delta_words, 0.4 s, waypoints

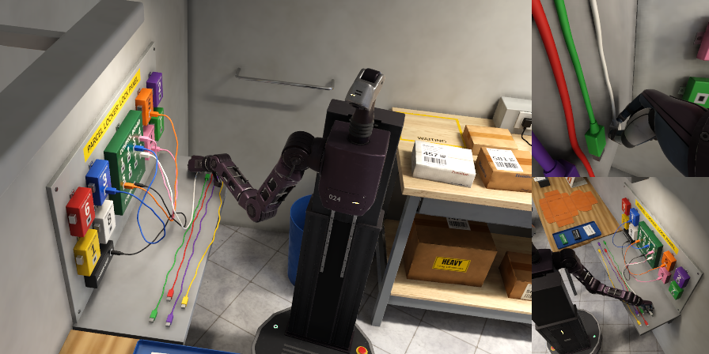R -172 1290 1772, -1 68 73, -100 -2 0, 3, tips 13 27 105, 13 49 106, 6 36 62, -9 34 55, -18 33 50. Base. Camera 2152, 5 59 80, 100 -8 0

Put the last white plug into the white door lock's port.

R up 9 away 1 close 3t501512496i502490496m500500496r500500497l501500497 B500500500
